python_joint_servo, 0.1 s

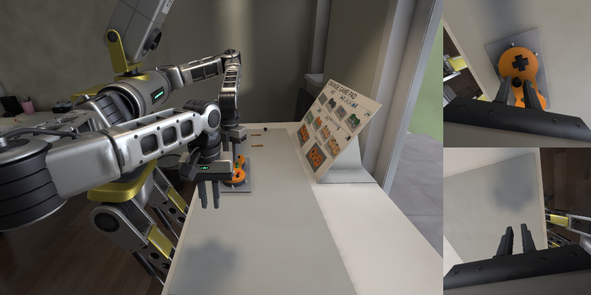R joints 112 79 -110 138 -86 88 -31, 292 -278 122, 0 0 -100, -100 1 0, 17. L joints 102 24 -111 121 -89 70 -26, 323 52 64, 0 0 -100, 86 -51 0, 26. Torso joints 383. Base. Camera 375 -712 470, -10 90 -43, 99 8 -7
right.servo_j([1.953, 1.379, -1.916, 2.403, -1.500, 1.539, -0.549])
right.gripper.move(0.017)
left.servo_j([1.783, 0.415, -1.940, 2.107, -1.545, 1.227, -0.452])
left.gripper.move(0.026)
torso.move(0.383)
base.move(0.000, 0.000, 0.000)

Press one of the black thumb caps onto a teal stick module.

left.servo_j([1.782, 0.415, -1.942, 2.108, -1.547, 1.227, -0.452])
left.gripper.move(0.033)
